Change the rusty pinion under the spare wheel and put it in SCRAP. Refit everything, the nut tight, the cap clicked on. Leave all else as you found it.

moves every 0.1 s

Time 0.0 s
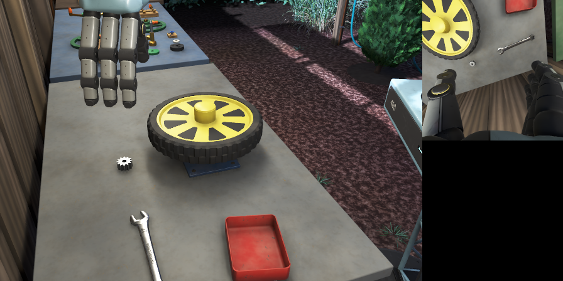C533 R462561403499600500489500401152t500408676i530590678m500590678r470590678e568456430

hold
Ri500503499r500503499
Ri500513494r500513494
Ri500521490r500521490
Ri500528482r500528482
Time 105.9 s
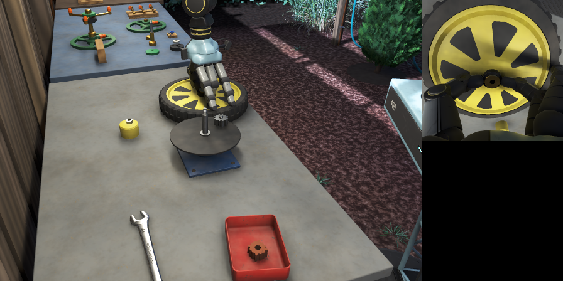C533 R491627517502600495548495413033t500470657i530620661m500526659r470619661e570480498

hold
R500501500
R500500500
R500499500501500500500i500492506r500492506
R500497500
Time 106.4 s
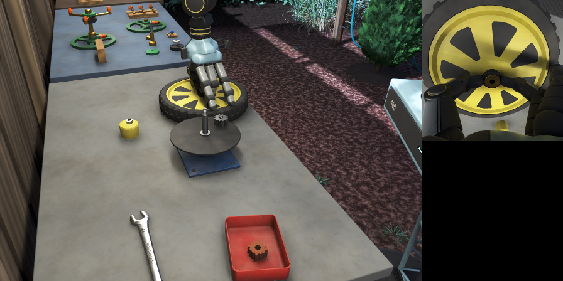C533 R491627517503600495548494413033t500470657i530618663m500526660r470618663e570480498

R500496501
R500496501i500492506m500477488r500492506
R500496500i500492505r500492505
R500496500t500517491i500492505m500478489r500492505
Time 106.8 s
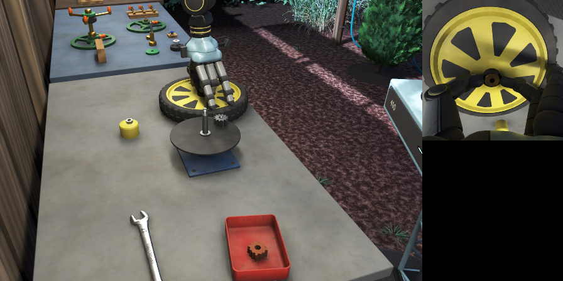C533 R491626517503600494548494413031t500470658i530612666m500525659r470612667e570480498

R500495500t500519491i500492505m500476488r500492505
R500495500i500492505r500492505
R500495500i500492505m500475486r500492505
Ri500492505r500492505
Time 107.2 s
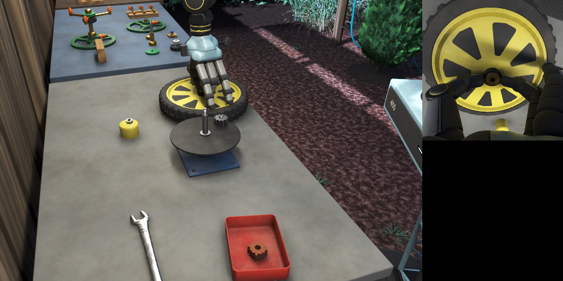C533 R491625517503600495548494413030t500472659i530607670m500525661r470607670e571479497

Rt500518490i500492505m500474485r500492505
Ri500492505r500492505
hold
Ri500508495r500508495
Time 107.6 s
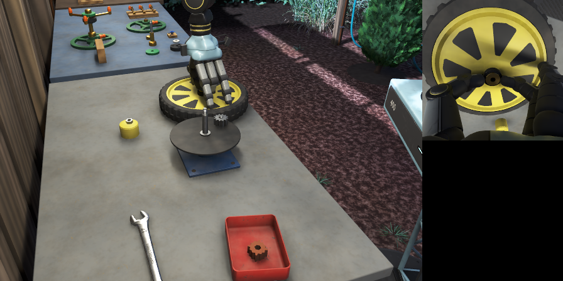C533 R491625517503600494548494413030t500472659i530601674m500526662r470602674e571479498

Ri500514491r500514491
Ri500514491
Ri500514490r500514490
Ri500513489m500473484r500513490
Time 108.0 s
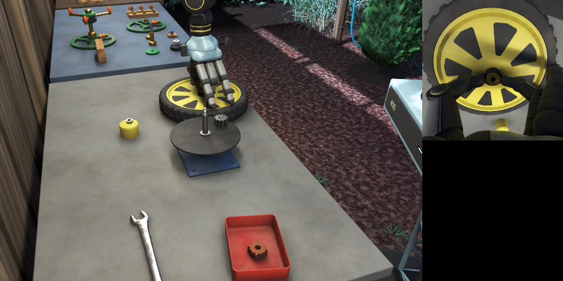C533 R491625517502600495548495413030t500473659i530616664m500526662r470617664e571479497

Ri500513489
Ri500508494r500508493
Rr500503497
hold
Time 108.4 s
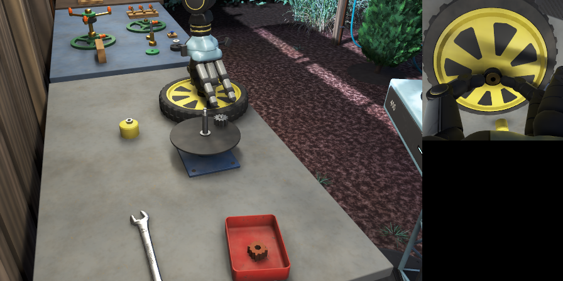C533 R491625517502600495548495413030t500473659i530625656m500526662r470626656e571479497

hold
R500496500
R500495500
R500494500
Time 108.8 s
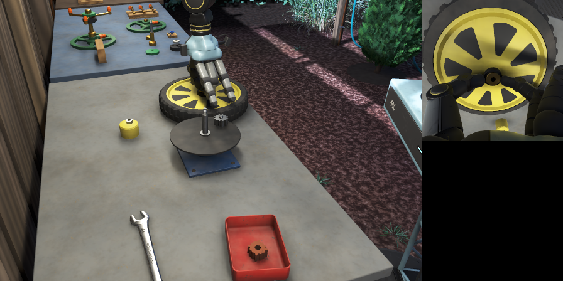C533 R491625517502600495548495413030t500473659i530624657m500526662r470626656e571479497

R501494500
R501493500
R500492500
R500493500
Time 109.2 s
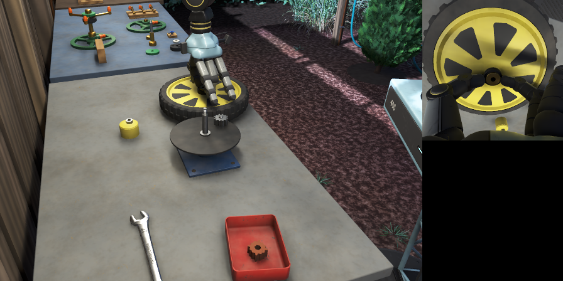C533 R491623517502600495548495413030t500473659i530624657m500526662r470626656e572478496

R500492500
hold
hold
hold
hold
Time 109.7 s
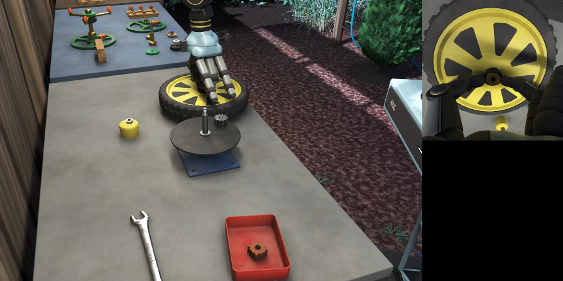C533 R491622518502600495548495413030t500473659i530624657m500526662r470626656e572477496

R500494500
R500488499
R500479499
R501471497
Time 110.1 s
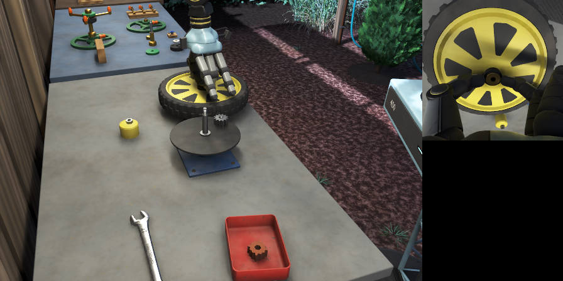C533 R491619517502600496548495412030t500473659i530624657m500526662r470626656e573476495

R501463493
R500458487
R501457479
R501460472
